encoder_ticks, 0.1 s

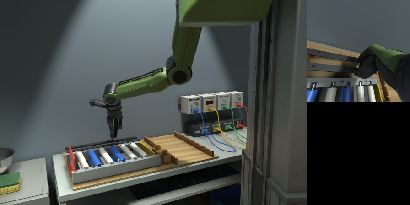R joints 1 34 71 -70 89, 389 -517 91, 3 6 -100, 2 -100 -6, 14, tips 15 32 124, 23 62 126, 6 61 125, -10 40 66. Torso joints 925. Base. Camera 182 591 437, 2 -98 -18, -100 -1 -3
2061,2431,2858,1253,3066,14,15,32,124,23,62,126,6,61,125,-10,40,66,925,0,0,2048

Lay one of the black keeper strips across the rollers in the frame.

2091,2434,2804,1341,2958,15,15,32,124,23,62,126,6,62,125,-10,41,65,925,0,0,2048
